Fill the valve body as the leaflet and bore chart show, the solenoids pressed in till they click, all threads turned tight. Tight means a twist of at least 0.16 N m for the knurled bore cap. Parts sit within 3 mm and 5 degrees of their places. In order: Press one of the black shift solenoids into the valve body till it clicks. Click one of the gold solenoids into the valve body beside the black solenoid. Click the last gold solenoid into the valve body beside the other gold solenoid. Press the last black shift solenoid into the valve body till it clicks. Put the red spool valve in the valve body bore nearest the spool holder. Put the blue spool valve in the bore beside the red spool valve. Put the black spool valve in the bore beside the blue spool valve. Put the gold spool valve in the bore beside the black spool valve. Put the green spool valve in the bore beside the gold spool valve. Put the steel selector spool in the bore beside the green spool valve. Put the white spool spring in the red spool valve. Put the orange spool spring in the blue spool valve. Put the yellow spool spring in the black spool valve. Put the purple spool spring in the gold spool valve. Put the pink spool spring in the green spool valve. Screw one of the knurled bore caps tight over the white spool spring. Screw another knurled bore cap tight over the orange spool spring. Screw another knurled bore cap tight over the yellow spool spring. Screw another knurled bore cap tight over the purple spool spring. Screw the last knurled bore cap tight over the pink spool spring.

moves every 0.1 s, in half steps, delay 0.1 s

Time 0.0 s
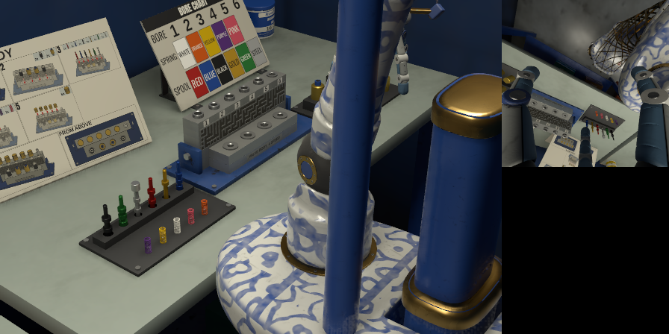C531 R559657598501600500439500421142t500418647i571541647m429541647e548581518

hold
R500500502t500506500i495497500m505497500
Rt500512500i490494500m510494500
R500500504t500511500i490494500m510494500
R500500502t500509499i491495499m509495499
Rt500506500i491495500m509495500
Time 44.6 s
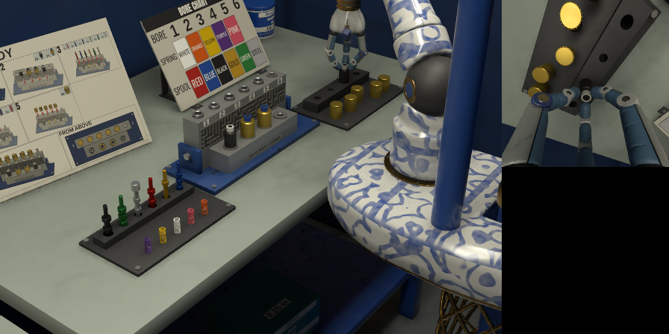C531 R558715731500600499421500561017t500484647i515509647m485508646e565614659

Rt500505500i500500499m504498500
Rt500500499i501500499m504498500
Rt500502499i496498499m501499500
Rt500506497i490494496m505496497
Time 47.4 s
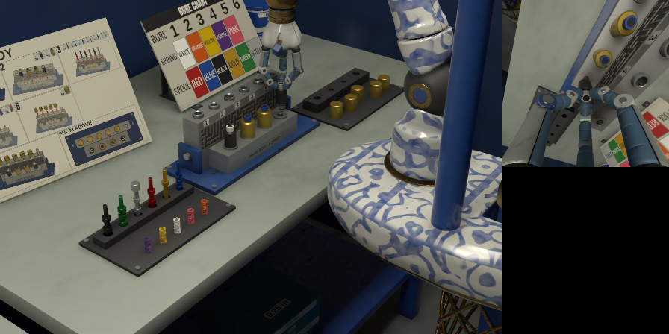C531 R516700671501600499421501561011t500488647i513508647m489506646e557588620

R502498500i485489490m514494492
hold
hold
hold
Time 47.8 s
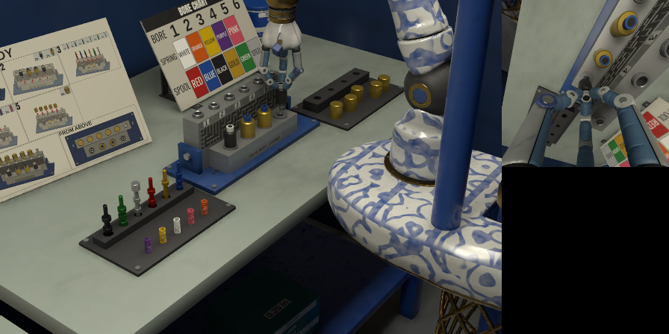C531 R516699671500600499421501561011t500488647i513508647m489507646e557588620

R500502500
R498506500500502504500
R498508502
R500508502502500504500
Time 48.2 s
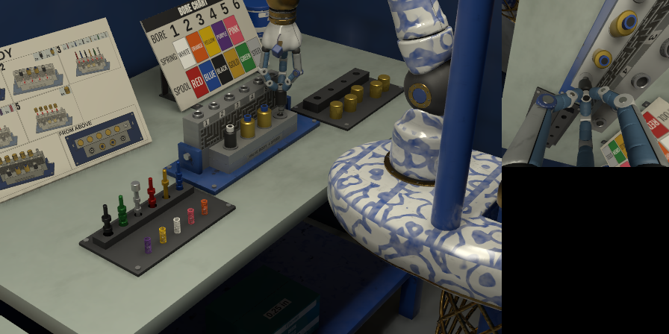C531 R516700671499600499421500562011t500488647i513508647m489507646e557588620

R498508500
R500508500
R500510500
R500510500
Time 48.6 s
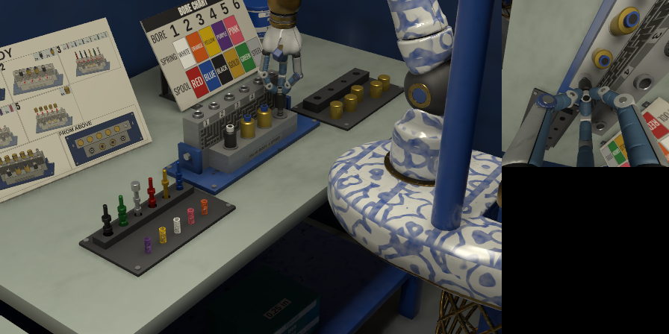C531 R516703672498600500421498562011t500488647i513508647m489507646e557589621

R500508500
R500508500
R500508500
R500510500
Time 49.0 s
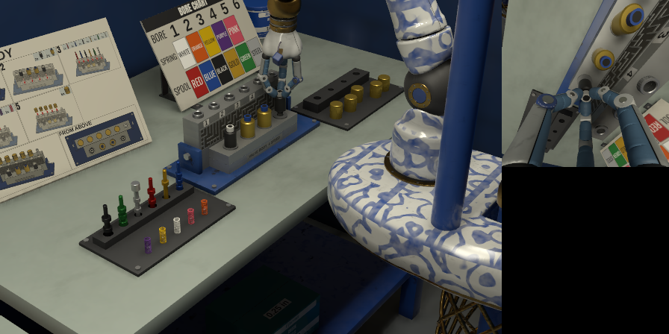C531 R516705672498600500421498562011t500488647i513508647m489507646e556589622

R500510500e490504500
R500508500
R500508500
R500508500
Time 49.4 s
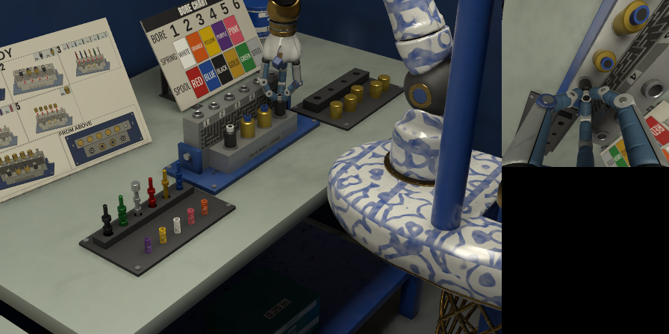C531 R516707672498600500421498562011t500488647i513508647m489507646e554590622

R500506500
R500498500
hold
R500500500
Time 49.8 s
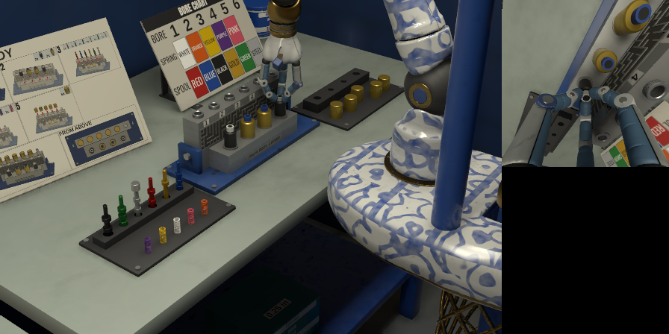C531 R516708672498600500421498562011t500488647i513507647m489507646e554590622

Ri485491491
hold
hold
R500504500
R500510500
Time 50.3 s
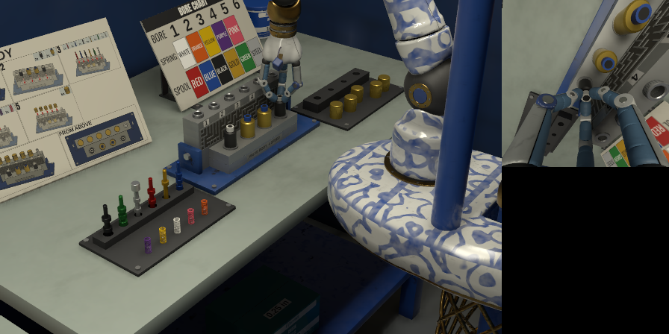C531 R516708672498600500421498562011t500488647i513508647m489507646e554590622

R500514500
R500516500
R500516500
R500518500t500512494i484491492m512493493
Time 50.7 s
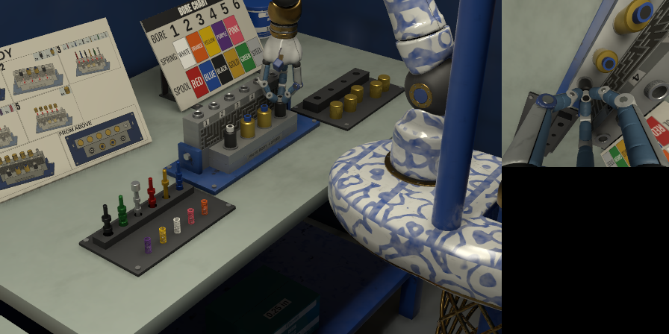C531 R516708672497600500421497562011t500487647i513507647m489507646e554591623

hold
R498516500
R498510500
R500504500
R500500500
R500498500
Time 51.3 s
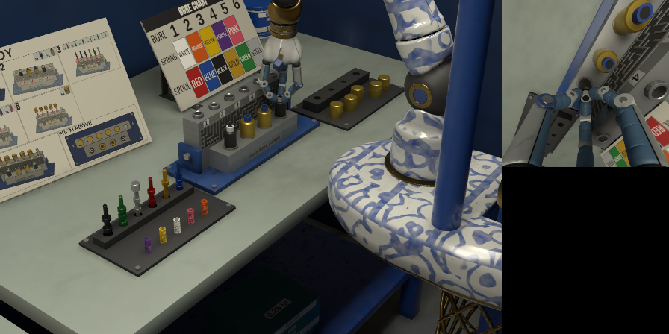C531 R516708672497600500421498562011t500487647i513507647m489507646e554591623

R500496500
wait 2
R498498500t500506498i492495496m507496497
Rt500501500i499500500m501500500
Rt500499500i501501500m499501500
Rt500499499i502501499m499501499
Rt500498499i502501499m498501499
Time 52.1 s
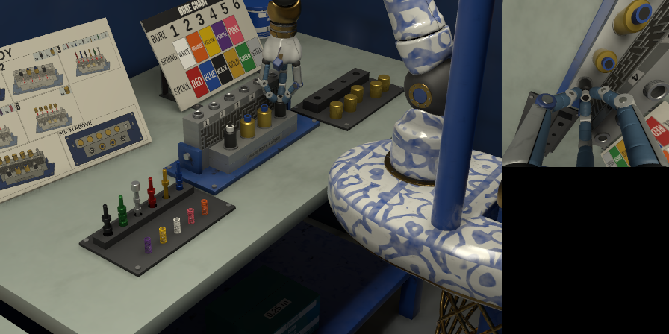C531 R516708672498600500421498562014t500485648i514508648m487507647e554590623

Rt500498499i503502500m498501500
Rt500495499i504502500m495503500
Rt500496500m497502501
hold
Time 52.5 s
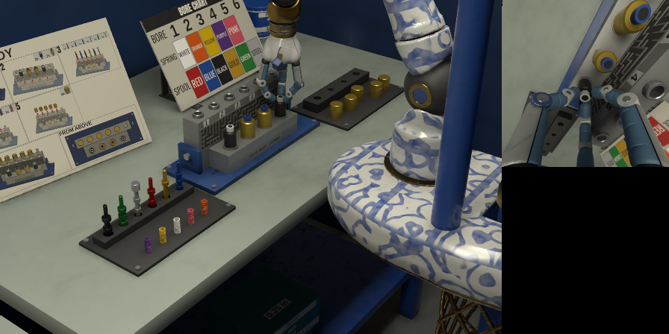C531 R516708672498600500421498562023t500480646i517510647m484510646e554590622

Rm499500500
R502490500i500499500
R502472500
R500456500i499500500
R500444498
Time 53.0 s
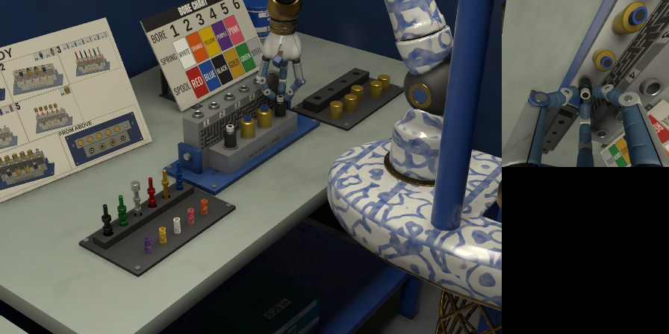C531 R516705672498600500421498562024t500480647i518510647m483510646e555589621

R498436496t500502499i498499499m501500500
R494434492t500505498i494497497m505497498
R484440480t500502500i498499500m501500500
R468450462t500501499i498499499m502499499
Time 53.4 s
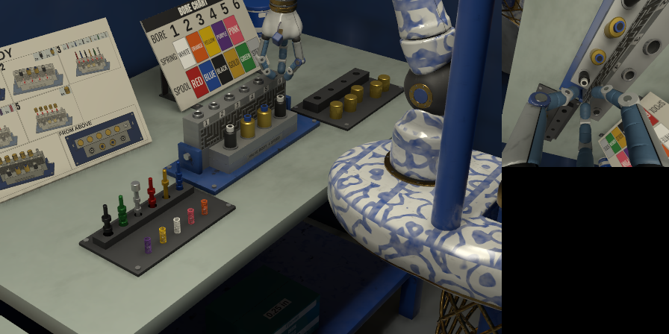C531 R515689670497600500421498562018t500483646i514508645m485508645e562585614

R456466446t500505498i494496497m506497497
R448482436498500498500t500500501i501500500m499500500
R442496430t500503500i497498499m503498499
R438508428t500505498i493496497m507496497
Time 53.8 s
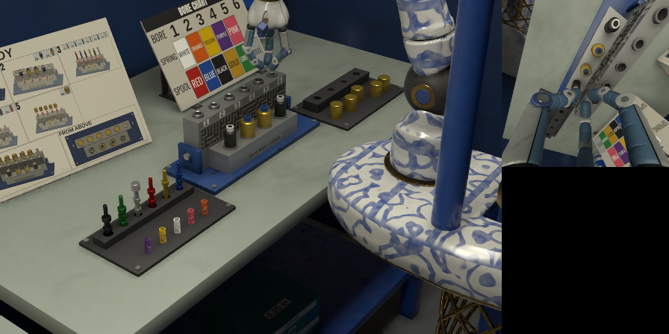C531 R506683660498600500421499562012t500485645i511506644m488507644e562584610

R436516424t500499500i502501501m498501501
R436520422t500496502i505503503m496502503
R436522422
R436522422500500500500t500498501i503502502
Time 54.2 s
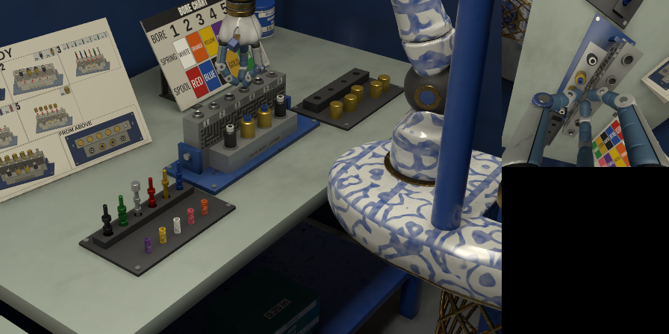C531 R491687641499600500421499562015t500484646i513507646m487507646e554586607

R436522422
R436522422
R434522422
R434522422
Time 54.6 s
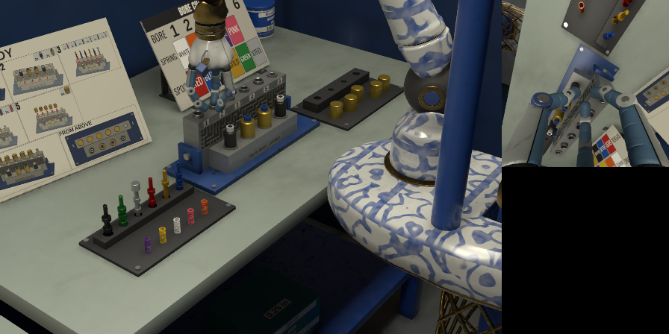C531 R476692623500600500421500562018t500483646i515509647m486508647e544590604

R434522422
R436522422
R436522422500500500500
R436522422
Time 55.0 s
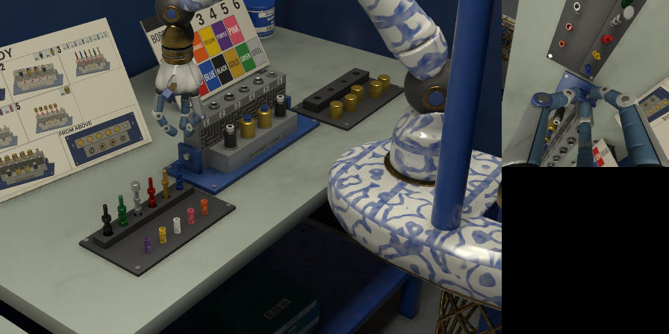C531 R464696608500600500421500562018t500483646i515509647m486508647e536595600

R444524430
R456526446
R472526466
R488522486
